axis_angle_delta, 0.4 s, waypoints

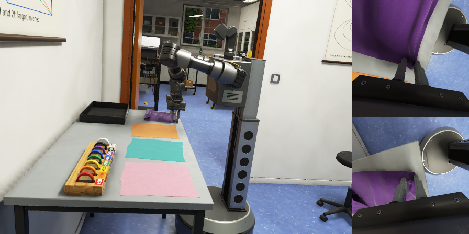R 352 -120 13, -1 0 -100, -100 5 1, 19. L 360 91 13, 0 0 -100, -100 4 0, 20. Base. Camera 546 1766 464, -11 -96 -25, -99 9 9

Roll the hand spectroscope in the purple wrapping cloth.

right position: 0.5 0.0 -0.2; gripper: 1.0
left position: 0.6 0.0 -0.2; gripper: 1.0
base: 0.0 0.0 0.0
